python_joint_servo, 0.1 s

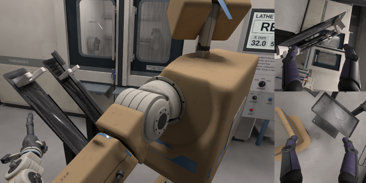R joints -13 21 -14 85 -33 -28 78, 284 -211 738, 37 40 -84, 86 -50 14, 126, tips 0 -74 146, 0 74 147. L joints -5 65 -22 110 4 5 -112, 477 326 1095, 86 -50 -15, 23 10 97, 126, tips 0 75 146, 0 -74 147. Torso joints 630. Base. Camera -158 530 1525, 56 -73 -40, -78 -62 4
right.servo_j([-0.229, 0.373, -0.245, 1.484, -0.579, -0.490, 1.356])
right.gripper.move(0.126)
right.move_thumb(0.000, -0.074, 0.146)
right.move_index(0.000, 0.074, 0.147)
left.servo_j([-0.084, 1.130, -0.377, 1.917, 0.061, 0.085, -1.963])
left.gripper.move(0.126)
left.move_thumb(0.000, 0.075, 0.146)
left.move_index(0.000, -0.074, 0.147)
torso.move(0.630)
base.move(0.000, 0.000, 0.000)

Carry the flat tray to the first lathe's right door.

right.servo_j([-0.229, 0.374, -0.245, 1.483, -0.580, -0.488, 1.356])
left.servo_j([-0.083, 1.130, -0.377, 1.920, 0.061, 0.082, -1.964])
base.move(0.011, 0.053, -0.094)
